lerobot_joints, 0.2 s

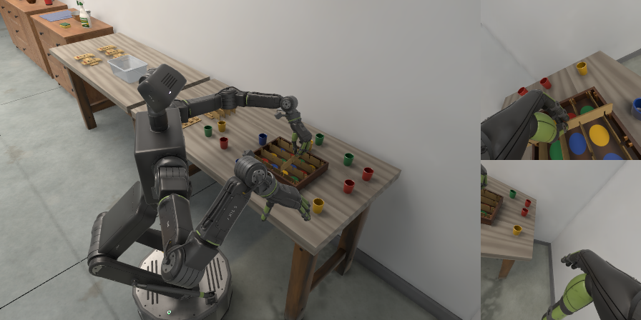R joints -11 86 57 115 91 -99 22, 350 -432 292, 0 0 -100, 100 0 0, 96, tips 15 -12 123, 21 106 124, 4 106 125, -13 107 122, -28 104 102. L joints 85 26 -78 66 102 -65 -15, 591 63 115, -17 -10 -98, -59 81 2, 0, tips 15 -40 124, 24 -52 125, 6 -53 125, -10 -43 56, -22 -42 51. Torso joints 334. Base. Camera 88 -1054 1012, 17 77 -62, 98 -22 0
{"right_j1.pos": -11.3, "right_j2.pos": 86.4, "right_j3.pos": 56.8, "right_j4.pos": 115.1, "right_j5.pos": 91.4, "right_j6.pos": -98.6, "right_j7.pos": 22.4, "right_grip.pos": 100, "right_thumb_x.pos": 14.9, "right_thumb_y.pos": -12.0, "right_thumb_z.pos": 123.1, "right_index_x.pos": 21.1, "right_index_y.pos": 105.6, "right_index_z.pos": 124.2, "right_middle_x.pos": 3.9, "right_middle_y.pos": 106.3, "right_middle_z.pos": 125.3, "right_ring_x.pos": -12.5, "right_ring_y.pos": 106.7, "right_ring_z.pos": 121.6, "right_little_x.pos": -28.1, "right_little_y.pos": 104.4, "right_little_z.pos": 102.2, "left_j1.pos": 85.4, "left_j2.pos": 26.3, "left_j3.pos": -78.2, "left_j4.pos": 65.7, "left_j5.pos": 101.7, "left_j6.pos": -65.1, "left_j7.pos": -14.9, "left_grip.pos": 0, "left_thumb_x.pos": 14.8, "left_thumb_y.pos": -40.3, "left_thumb_z.pos": 124.0, "left_index_x.pos": 24.4, "left_index_y.pos": -52.5, "left_index_z.pos": 125.5, "left_middle_x.pos": 6.0, "left_middle_y.pos": -53.4, "left_middle_z.pos": 125.2, "left_ring_x.pos": -9.7, "left_ring_y.pos": -43.1, "left_ring_z.pos": 55.7, "left_little_x.pos": -21.9, "left_little_y.pos": -41.7, "left_little_z.pos": 50.7, "t1.pos": 334.5, "forward.pos": 0.0, "left.pos": 0.0, "turn_left.pos": 0.0}

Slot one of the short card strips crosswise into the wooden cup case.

{"right_j1.pos": -11.4, "right_j2.pos": 86.3, "right_j3.pos": 56.8, "right_j4.pos": 115.4, "right_j5.pos": 91.3, "right_j6.pos": -98.5, "right_j7.pos": 22.5, "right_grip.pos": 100, "right_thumb_x.pos": 14.9, "right_thumb_y.pos": -12.0, "right_thumb_z.pos": 123.1, "right_index_x.pos": 21.1, "right_index_y.pos": 105.6, "right_index_z.pos": 124.3, "right_middle_x.pos": 3.9, "right_middle_y.pos": 106.3, "right_middle_z.pos": 125.3, "right_ring_x.pos": -12.6, "right_ring_y.pos": 106.7, "right_ring_z.pos": 121.6, "right_little_x.pos": -28.2, "right_little_y.pos": 104.3, "right_little_z.pos": 102.2, "left_j1.pos": 85.1, "left_j2.pos": 23.5, "left_j3.pos": -77.8, "left_j4.pos": 62.7, "left_j5.pos": 102.5, "left_j6.pos": -65.2, "left_j7.pos": -17.4, "left_grip.pos": 0, "left_thumb_x.pos": 18.2, "left_thumb_y.pos": -57.1, "left_thumb_z.pos": 117.2, "left_index_x.pos": 21.6, "left_index_y.pos": -43.7, "left_index_z.pos": 122.0, "left_middle_x.pos": 5.4, "left_middle_y.pos": -45.7, "left_middle_z.pos": 121.8, "left_ring_x.pos": -9.8, "left_ring_y.pos": -43.4, "left_ring_z.pos": 55.6, "left_little_x.pos": -21.4, "left_little_y.pos": -41.3, "left_little_z.pos": 51.6, "t1.pos": 335.7, "forward.pos": 0.0, "left.pos": 0.0, "turn_left.pos": 0.0}
